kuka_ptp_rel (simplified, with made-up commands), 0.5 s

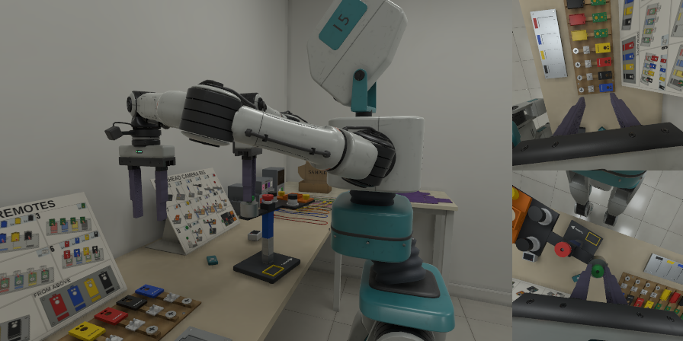R joints 103 -3 -80 86 -77 99 -99, 365 90 252, 0 1 -100, -16 99 1, 28. L joints 111 46 -101 78 -77 96 123, 530 310 237, 0 0 -100, 100 3 0, 60. Torso joints 356. Base. Camera 13 863 429, 39 -91 -12, -92 -39 0

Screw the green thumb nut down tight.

R: PTP_REL {A1 4.11, A2 0.94, A3 -4.34, A4 0.48, A5 4.31, A6 -4.49, A7 56.34}
R: GRIP(0.0)
L: PTP_REL {A1 0.05, A2 0.00, A3 0.01, A4 0.02, A5 0.02, A6 0.04, A7 0.03}
